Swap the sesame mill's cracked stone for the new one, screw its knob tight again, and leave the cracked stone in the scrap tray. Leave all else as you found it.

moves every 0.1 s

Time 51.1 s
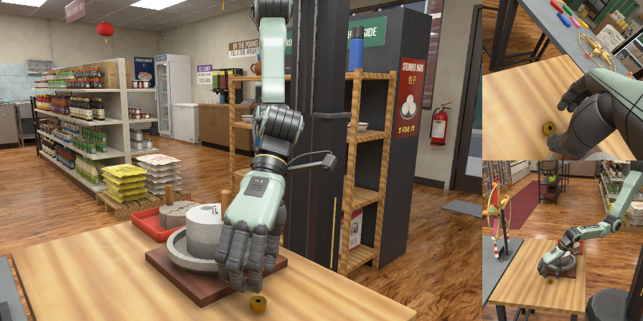C512 R510575379500600500453500412050t520523649i527588650m505596650r484594646e524523494

R500506500t500500499i500499500m500493500r500495500
R500514500t502524494i500486497m500495498r500496500
R500519500t499500500i501500500m500499500
R499520500i500504501m500498501r500499500
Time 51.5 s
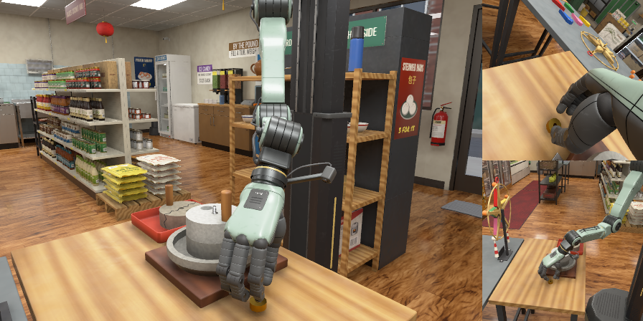C512 R510581379500600500453500412036t520532647i528583649m505590649r484588646e524523494

R499519499t499489502m500498501
R500516499
R500510500
hold
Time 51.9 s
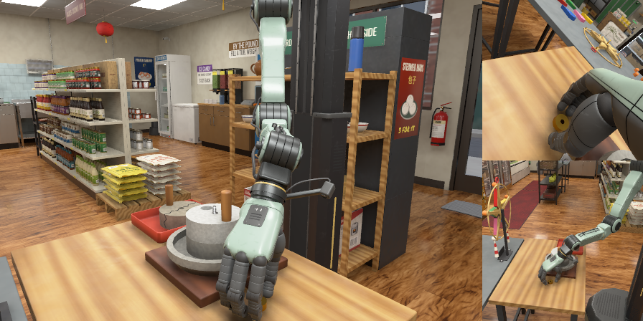C512 R510587379500600500453500412044t519525648i527587650m505588650r484588646e524523493

hold
Ri500498499r500499500
Rt500504500i500495499m500496500r500495500
Rt500505500i500495500m500495500r500494500
Rm500495500r500494500
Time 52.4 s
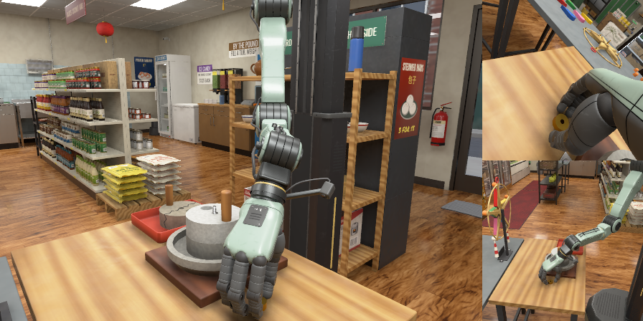C512 R510587379500600500453500412036t519529648i527583650m505584650r484583646e524523493

Rt500503500i500496500m500495500r500494500
Rt500503500i500495500m500495500r500494500
Ri500495500m500495500r500494500
Rt500503500i500496500m500495500r500494500
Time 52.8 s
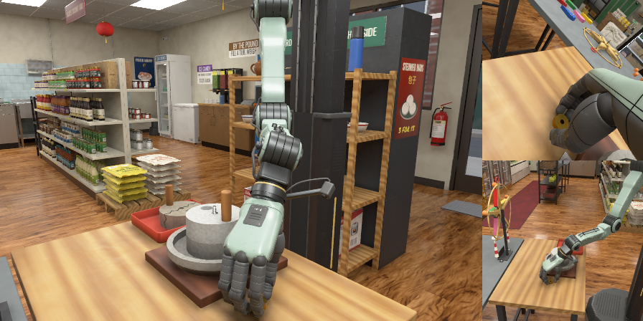C512 R510587379500600500453500412027t520532648i527577650m505578650r484576646e524523493

Rt500503500i500495500m500495500r500494500
Rt500503500i500495500m500495500r500494500
Rt500499500i500495500m499500500r500494500
Rt500504499i500499499m500499499r500499500
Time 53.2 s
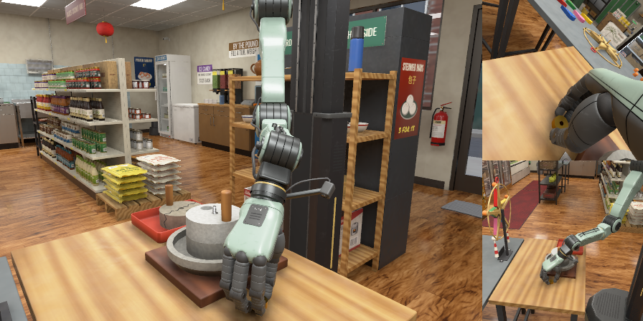C512 R510587379500600500453500412024t519532649i527573650m505575650r484568646e524523493

Rt501511498i500497499m500498499
Rt501514497i500496498m501497499
Rt501510498
R500491500t500510498i500493498m500495498r500499500
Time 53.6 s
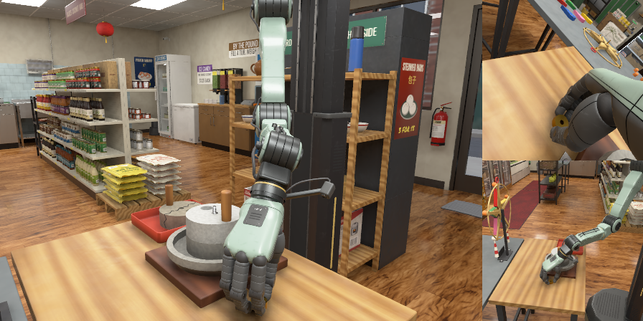C512 R510587379500600500453500412021t520535648i527574650m505575650r484570646e524523493

R500478500500499500500
R500463500500498500500t500511497
R500454500500498500500
R500449500500498500500t501513497i499493498m501494498
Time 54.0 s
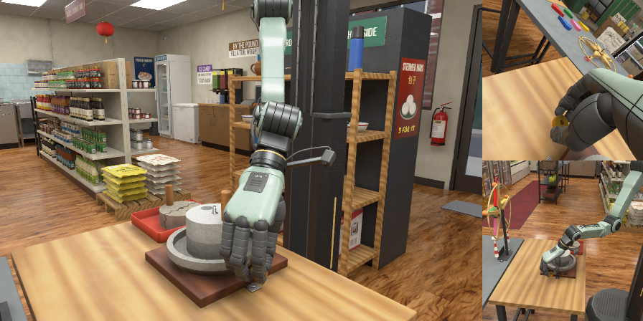C512 R510570379500600499455499410020t520535648i528573650m505575650r484569646e524523494

R500447501501497500500t501514496i499492497
R498447504501496500500
R495448509500496500500
R489455520501495500500t501514496
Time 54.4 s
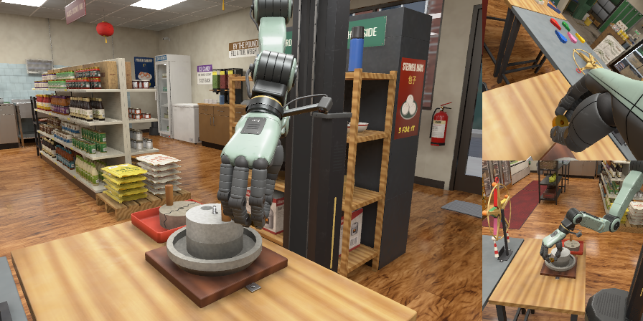C512 R508547382500600499461499408020t520535648i527573649m505575650r484569646e523522491

R483464532501493499500
R479476541501492499500
R476487545501493500500
R475496547501493500500
